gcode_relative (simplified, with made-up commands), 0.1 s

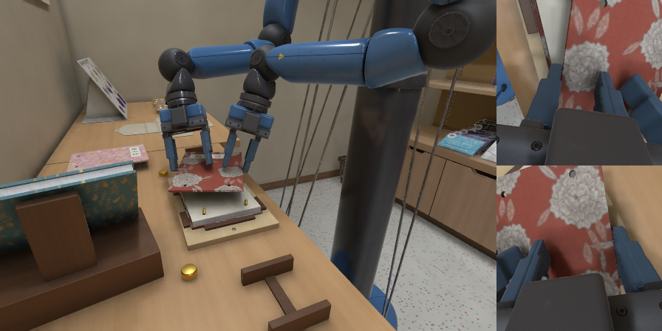R 386 95 86, -10 47 -88, 98 -12 -18, 68. L 288 105 82, 33 21 -92, 94 -11 32, 37. Base. Camera 348 662 323, -14 -90 -40, -99 16 0

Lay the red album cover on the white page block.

T1 G91 G1 X-2.6 Y12.1 Z-1.1 A-0.3 B0.2 C5.3 S66.2
T2 G91 G1 X-2.0 Y3.6 Z-1.0 A-0.1 B-0.1 C5.3 S34.6
